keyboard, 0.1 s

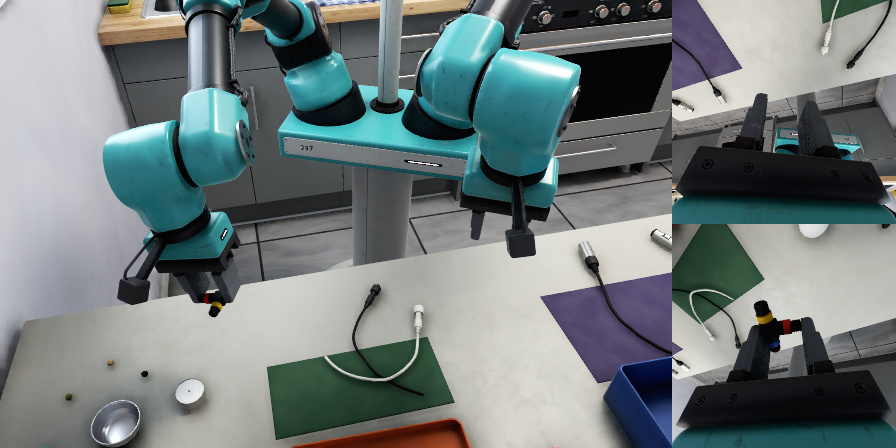R -171 502 463, 21 98 -6, -96 22 20, 36. L 188 426 486, 5 99 16, -95 0 31, 36. Camera 638, -2 65 76, 100 2 0

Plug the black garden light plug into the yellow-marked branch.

R> a2 r2 w4 k2 q6 x36 L> a18 f13 w4 i3 e1 l1
